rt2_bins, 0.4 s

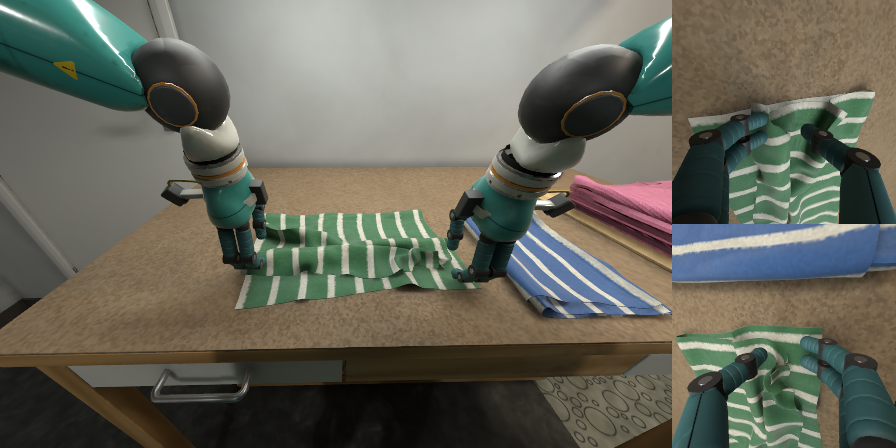R 478 -200 833, 28 0 -96, -96 -1 -28, 36, tips 0 -27 145, 12 26 147, -12 26 146. L 499 132 840, 30 0 -95, 95 -1 30, 36, tips 0 27 145, 12 -26 146, -12 -26 147. Base. Head 0 32. Camera 198 0 1067, 85 0 -52, 0 -100 0

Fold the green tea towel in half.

0 128 128 124 128 127 128 181 128 128 128 128 128 128 128 128 128 130 128 124 128 128 128 180 128 128 128 128 128 128 128 128 128 128 128 128 128 128
